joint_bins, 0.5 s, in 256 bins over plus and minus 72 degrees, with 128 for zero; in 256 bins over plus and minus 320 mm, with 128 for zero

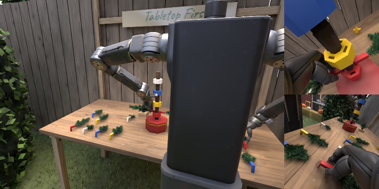R joints 57 47 -107 70 134 -56 -88, 362 -244 36, -39 0 -92, 0 100 0, 7, tips 12 27 104, 20 46 106, 5 47 105, -8 34 52, -18 34 47. L joints 60 78 -108 119 3 -39 102, 404 316 131, 5 -13 -99, -99 -13 -3, 10, tips 12 -24 105, 22 -45 106, 6 -48 105, -8 -36 47, -18 -35 43. Torso joints 781. Base. Camera -548 28 541, 90 33 -29, 35 -94 0

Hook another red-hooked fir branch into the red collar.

141 148 124 148 128 132 142 0 128 128 128 128 128 128 128 128 128 128 128 127 128 128 127 131 133 129 132 133 129 123 123 128 134 128 128 121 127 128 121 128 128 129 130 128 129 130 128 128 128 128
